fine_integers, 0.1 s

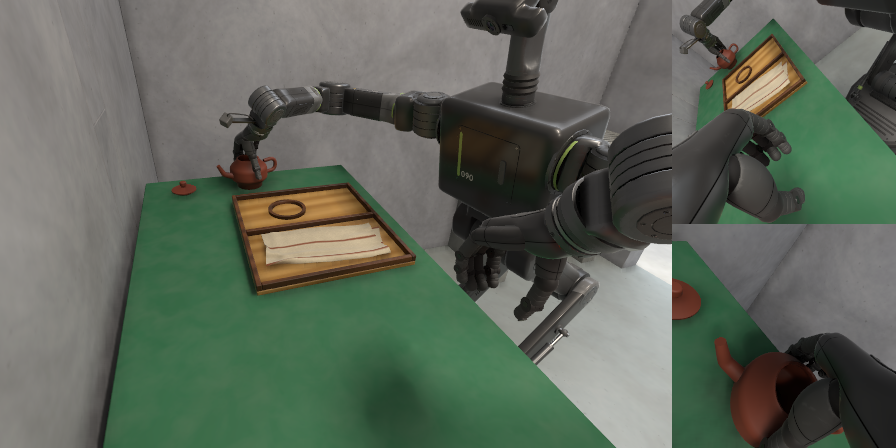R 481 -495 51, 0 0 -100, 14 -99 0, 96, tips 15 -15 122, 21 102 124, 4 101 125, -12 98 121, -27 97 106. L 426 295 174, 0 0 -100, 18 98 0, 40, tips 15 -19 125, 21 -74 125, 4 -74 125, -13 -74 122, -28 -77 109. Base. Camera 788 481 466, -46 -73 -51, -86 51 4
48141,-49502,5094,-31332,-2173,-4,9600,1508,-1490,12199,2137,10177,12448,386,10137,12494,-1237,9773,12133,-2740,9746,10590,42604,29490,17396,2866,31284,-15,4012,1481,-1914,12457,2106,-7406,12523,392,-7445,12508,-1269,-7432,12183,-2754,-7718,10914,0,0,0

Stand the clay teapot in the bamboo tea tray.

48122,-49427,5147,-31336,-2180,-8,8557,1508,1610,12699,2037,8777,12748,386,9637,12594,-1243,9722,12124,-2733,9712,10608,42578,29544,17394,2866,31282,-20,3994,1465,-1909,12454,2103,-7411,12520,395,-7479,12494,-1273,-7449,12187,-2731,-7718,10873,3,-5,2
